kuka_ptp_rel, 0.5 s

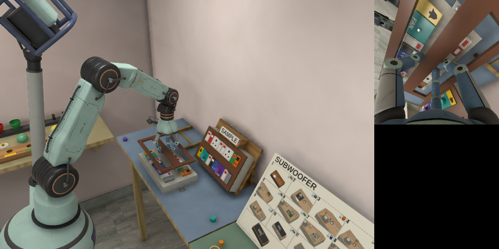R joints -23 20 99 -7 56 15, 421 179 891, -7 -5 -100, 97 22 -8, 24, tips 0 -36 147, 2 7 145, -14 6 143. Torso joints 177. Base. Camera 60 -991 1735, 31 80 -51, 93 -38 -2

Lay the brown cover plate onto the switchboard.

PTP_REL {A1 3.21, A2 -1.38, A3 4.55, A4 0.06, A5 -3.49, A6 -2.90}
GRIP(8.8)
SET_index({index_x 1.0, index_y 0.5, index_z 1.0})
SET_middle({middle_x -1.4, middle_y -0.1, middle_z 0.8})
